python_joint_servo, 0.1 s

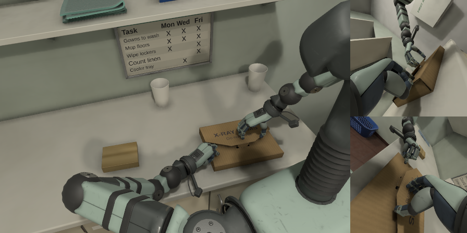R joints 154 28 1 132 -12 -12 -76, 391 -157 56, 0 1 -100, 42 91 1, 54, tips 13 6 105, 17 73 106, 3 72 105, -10 73 102. L joints 95 46 38 124 -39 -4 -113, 388 -7 35, 21 -73 -65, -17 63 -76, 0, tips 18 -37 67, 14 -43 105, 5 -36 62, -8 -33 55. Torso joints 711. Base. Camera -82 313 737, 69 -26 -67, -41 -91 -7
right.servo_j([2.688, 0.485, 0.020, 2.301, -0.204, -0.206, -1.323])
right.gripper.move(0.054)
right.move_thumb(0.013, 0.006, 0.105)
right.move_index(0.017, 0.073, 0.106)
right.move_middle(0.003, 0.072, 0.105)
right.move_ring(-0.010, 0.073, 0.102)
left.servo_j([1.659, 0.795, 0.663, 2.170, -0.675, -0.076, -1.968])
left.gripper.move(0.000)
left.move_thumb(0.018, -0.037, 0.067)
left.move_index(0.014, -0.043, 0.105)
left.move_middle(0.005, -0.036, 0.062)
left.move_ring(-0.008, -0.033, 0.055)
torso.move(0.711)
base.move(0.000, 0.000, 0.000)

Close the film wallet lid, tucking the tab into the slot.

right.servo_j([2.671, 0.485, 0.023, 2.297, -0.206, -0.196, -1.329])
right.gripper.move(0.053)
right.move_index(0.018, 0.072, 0.106)
right.move_ring(-0.010, 0.072, 0.102)
left.servo_j([1.655, 0.792, 0.663, 2.166, -0.675, -0.077, -1.968])
left.move_thumb(0.018, -0.036, 0.068)
left.move_index(0.014, -0.043, 0.104)
